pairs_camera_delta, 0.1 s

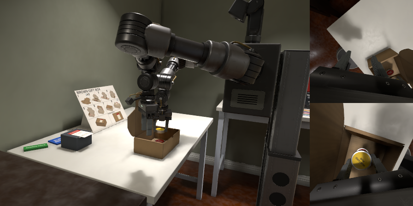R 31 152 1241, -5 92 39, 100 2 9, 56. L -36 116 929, -4 98 19, -34 -20 92, 61. Base. Camera 476, 4 -98 -19

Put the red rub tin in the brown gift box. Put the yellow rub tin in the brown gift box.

R: position x=-2 y=+32 z=+6 rotation rx=-0.1 ry=-0.1 rz=+0.3 grip=-10 | L: position x=+0 y=+0 z=+0
